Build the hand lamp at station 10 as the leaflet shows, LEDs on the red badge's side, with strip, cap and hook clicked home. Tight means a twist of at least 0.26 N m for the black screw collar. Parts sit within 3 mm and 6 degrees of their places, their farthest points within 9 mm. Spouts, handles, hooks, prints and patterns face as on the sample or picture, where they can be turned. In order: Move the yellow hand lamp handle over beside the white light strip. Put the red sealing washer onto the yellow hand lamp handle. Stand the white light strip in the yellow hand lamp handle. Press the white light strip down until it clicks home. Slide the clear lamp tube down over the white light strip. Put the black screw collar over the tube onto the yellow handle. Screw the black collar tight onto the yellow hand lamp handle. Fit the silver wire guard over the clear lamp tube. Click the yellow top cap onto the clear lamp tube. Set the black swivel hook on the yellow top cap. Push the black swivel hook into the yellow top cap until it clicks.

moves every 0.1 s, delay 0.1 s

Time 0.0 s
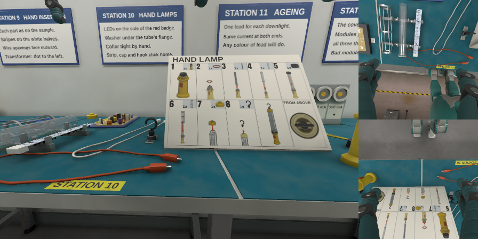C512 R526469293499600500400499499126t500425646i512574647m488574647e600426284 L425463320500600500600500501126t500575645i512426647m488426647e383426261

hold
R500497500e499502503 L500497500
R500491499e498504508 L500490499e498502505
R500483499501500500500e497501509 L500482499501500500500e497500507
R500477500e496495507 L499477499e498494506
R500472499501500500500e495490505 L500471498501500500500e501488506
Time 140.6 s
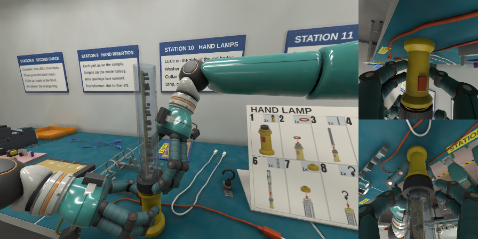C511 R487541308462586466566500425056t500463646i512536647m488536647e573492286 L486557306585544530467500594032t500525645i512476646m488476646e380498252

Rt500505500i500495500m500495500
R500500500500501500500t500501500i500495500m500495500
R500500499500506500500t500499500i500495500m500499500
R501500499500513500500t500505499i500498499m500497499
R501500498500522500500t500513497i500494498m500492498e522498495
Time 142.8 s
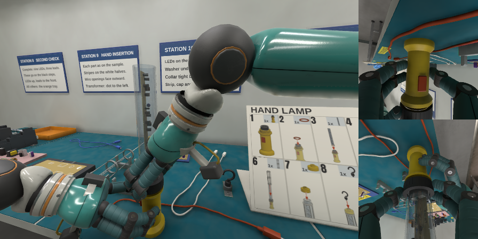C511 R488542306457586528445500417047t500467645i512531646m488531647e588493282 L486558306585544530467500594032t500525645i512476646m488476646e380498252

R501500501500486500500t500496500i500504500m500504500
R501501502500477500500t500495500i500505500m500505500
R501501503500470500500t500497500i500505500
R501500503500464500500
R500500503500461500500
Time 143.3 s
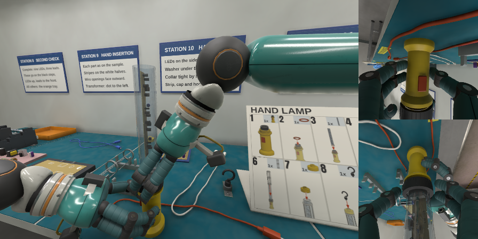C511 R488542306451586513475500403058t500461645i512536646m488537647e590490282 L486558306585544530466500594032t500525645i512476646m488476646e380498252

R499500504500462500500
R499500503500464500500
R499499502500470501500i500500501
R499500501500479501500
R499501500500488500500
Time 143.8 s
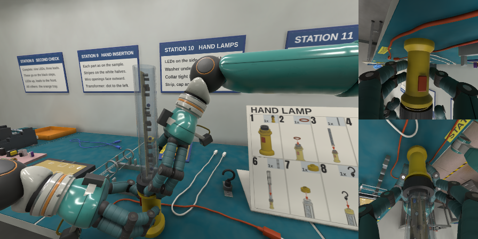C511 R488541307453586479540500408060t500461645i512538646m488538647e582491285 L486558306585544530467500594032t500525645i512476646m488476646e380498252

R500500500501495500500
hold
hold
Rt500502500i500498500m500498500
Rt500505500i500495500m500495500
Ri500495500
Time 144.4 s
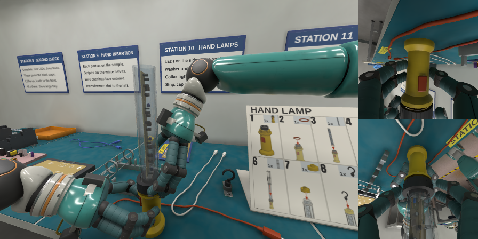C511 R487541307455586475550500413059t500461645i512538647m488538647e579491285 L486558306585544530467500594032t500525645i512476646m488476646e380498252

Rt500505500i500495500m500495500
Rt500505500i500495500m500495500
R500500500500501499500t500499500i500494500m500495500
R500500499500507500500t500499500i500494500m500499500
R501500499500514500500t500510498i500493498m500493498
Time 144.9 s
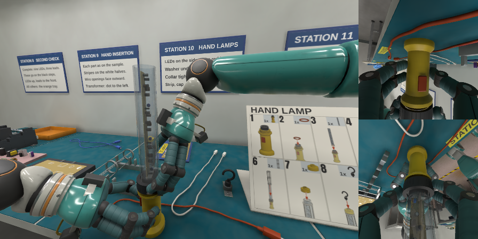C511 R487541307455586476548500412049t500465646i512531647m488531647e579491285 L486558306585544530467500594032t500525645i512476646m488476646e380498252

R501500499500521500500t500522495i500488497m500487497
R501500498500526500500t500529491i500482495m500480495
R500500497500529500500i500482495m500480495e518493496
R500500497500530500500t500527490i500480494m500478494
R500500497499530500500t500527491
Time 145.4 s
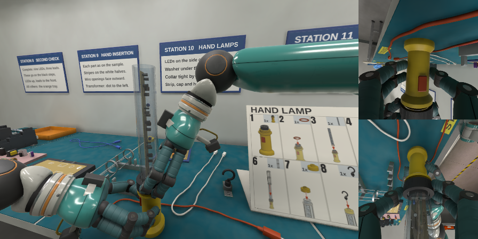C511 R488542307449586498505501400044t500468645i512529647m488531646e587490283 L486558306585544530467500594032t500525645i512476646m488476646e380498252

R500500497499530501500
R499500497500530500500
R499500498500528500500
R499499498500524500500
R499499499499519501500
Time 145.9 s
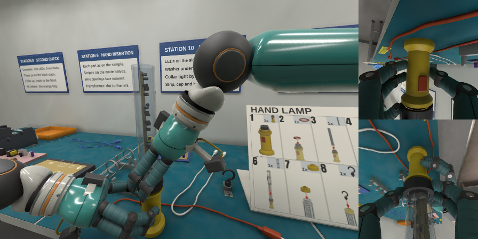C511 R488542306455586524454501411044t500468645i512529646m488531646e589489283 L486558306585544530467500594032t500525645i512476646m488476646e380498252

R499499500500510501500
R500499500500504500500 Li500525491
hold
hold
R500500500500500500500t500521494i500485496m500483496
Rt500507499i500495499m500494499
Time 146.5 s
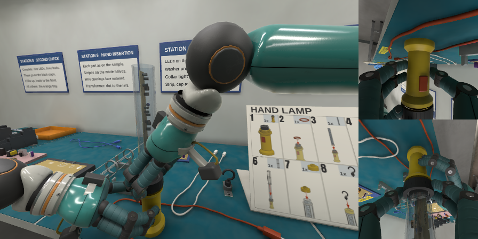C511 R488542306458586530442500418044t500468645i512529646m488531646e587490283 L486557306585544530467500594032t500525645i512477645m488476645e380498252

Rt500499500i500501500m500501500
R501499500500499500500t500498500i500502500m500502500
R501499500500494500500t500497500i500503500m500503500
R501500501500486500500t500497500i500504500m500504500
R501500502500477500500t500494500i500507500m500506500
